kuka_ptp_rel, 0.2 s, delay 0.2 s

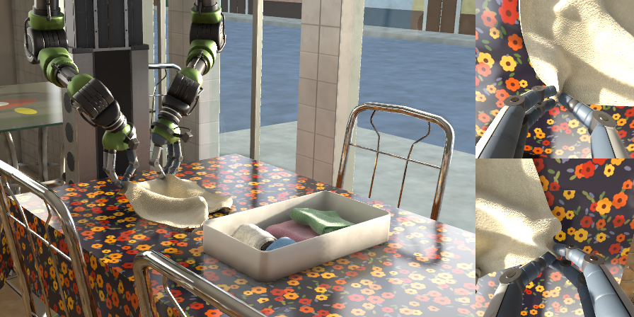R joints 1 -20 100 39 -88 76, 311 -156 862, 1 0 -100, 14 -99 0, 0, tips 0 -7 144, 12 6 146, -12 -4 144. L joints -43 -23 99 28 -44 136, 255 6 846, 0 0 -100, 30 -96 0, 1, tips 0 14 144, 12 -5 144, -12 -4 147. Torso joints 804. Base. Camera 1882 -880 1391, -79 55 -26, 57 82 2

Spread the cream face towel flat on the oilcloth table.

R: PTP_REL {A1 -1.47, A2 1.41, A3 2.10, A4 0.10, A5 -1.41, A6 3.78}
L: PTP_REL {A1 4.75, A2 1.24, A3 2.57, A4 1.51, A5 -6.74, A6 -4.27}
L: GRIP(0.0)
